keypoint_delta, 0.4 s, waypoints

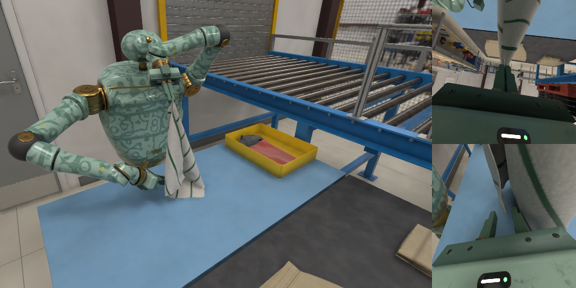R -194 598 818, 56 56 61, 74 0 -67, 32. L -154 264 852, 33 64 -70, 90 0 43, 2. Base. Camera 655, 1 46 89, 100 -3 0

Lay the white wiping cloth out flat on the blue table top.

R512503514500500501499500500 L500500500496500498504500502 B500500500
